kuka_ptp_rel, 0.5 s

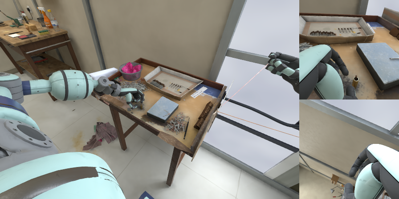R joints 46 18 -25 85 -66 47 -144, 612 -7 345, -34 91 25, 94 34 3, 7, tips 17 31 107, 18 62 108, 6 43 74, -10 40 66. L joints 22 80 -45 94 128 -28 -11, 494 400 15, 0 -62 -78, -100 0 1, 14, tips 18 -27 106, 17 -67 108, 6 -43 74, -10 -40 66. Torso joints 317. Camera 115 50 519, 59 45 -67, 60 -80 -1

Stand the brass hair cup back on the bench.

R: PTP_REL {A1 0.09, A2 -0.11, A3 -0.05, A4 -0.23, A5 -0.02, A6 0.03, A7 -0.08}
R: GRIP(6.2)
L: PTP_REL {A1 0.58, A2 11.85, A3 -1.29, A4 11.82, A5 -12.53, A6 13.70, A7 16.25}
L: GRIP(13.5)
